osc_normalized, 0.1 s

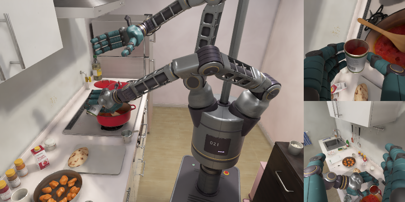R 268 -648 1460, 92 -33 -23, -34 -94 -2, 202, tips 0 -119 232, 37 116 235, 0 116 235, -37 116 235. L 275 -796 1074, -19 -83 -53, -43 55 -71, 68, tips 0 55 232, 37 -38 234, 0 -41 234, -37 -39 234. Camera 1234 -70 1763, -82 -29 -49, -33 94 0

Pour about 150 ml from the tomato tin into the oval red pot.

[-0.001, 0.000, 0.000, 0.000, 0.000, 0.000, -1.00, 0.000, 0.000, 0.000, 0.000, 0.000, 0.000, 0.000, 0.000, 0.000, 0.000, 0.000, 0.000, -0.007, -0.005, 0.000, 0.000, 0.000, 0.000, 0.48, 0.000, 0.000, 0.000, 0.000, 0.000, 0.000, 0.000, 0.000, 0.000, 0.000, 0.000, 0.000]
